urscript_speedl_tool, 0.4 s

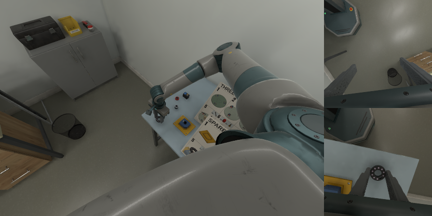R -18 735 386, 0 100 0, -72 0 70, 45. L -653 347 76, 0 100 0, -90 0 -43, 128. Base. Head -25 57. Camera 780, 0 84 54, 100 0 0

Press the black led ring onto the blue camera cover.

speedl(in_tool([-0.121, -0.223, -0.061, 0.00, -0.01, -1.31]), a=5) # right
rq_move(186) # right
speedl(in_tool([0.000, 0.000, 0.000, 0.00, 0.00, 0.00]), a=5) # left
rq_move(0) # left
set_base([0.000, 0.000, 0.000])
set_head([0.00, 0.00])
